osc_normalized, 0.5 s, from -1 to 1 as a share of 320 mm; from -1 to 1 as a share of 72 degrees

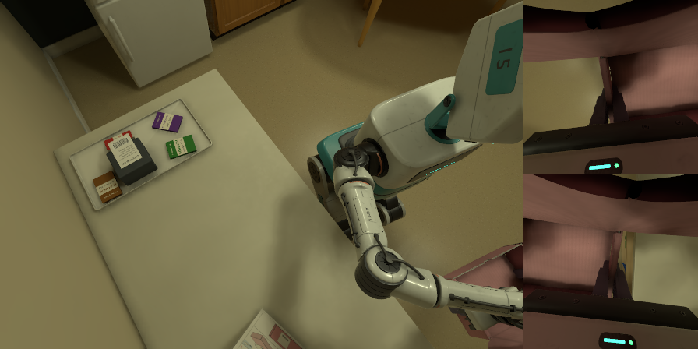R 492 -120 899, 0 0 -100, -1 -100 0, 9. L 493 110 899, -1 0 -100, -1 -100 0, 9. Base. Camera 262 -613 1808, -35 17 -92, 40 92 1

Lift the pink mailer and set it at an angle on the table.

[-0.002, -0.002, -0.002, 0.000, 0.000, 0.000, 1.00, -0.001, -0.001, -0.002, 0.000, 0.000, 0.000, 1.00, -0.079, -0.001, 0.020]
